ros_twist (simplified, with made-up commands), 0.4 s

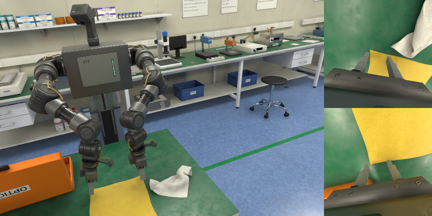R 590 -165 37, 0 -17 -98, 100 -2 0, 50. L 595 65 36, -1 0 -100, 100 -1 -1, 50. Base. Camera 1431 -91 777, -85 29 -43, 35 93 -6

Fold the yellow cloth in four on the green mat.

right_twist: {linear: {x: 0.006, y: -0.010, z: -0.047}, angular: {x: 0.00, y: 0.00, z: 0.00}}
right_gripper: {position: 0.050}
left_twist: {linear: {x: 0.006, y: -0.002, z: -0.046}, angular: {x: 0.00, y: -0.02, z: -0.02}}
left_gripper: {position: 0.050}
cmd_vel: {linear: {x: 0.000, y: 0.000}, angular: {z: 0.000}}
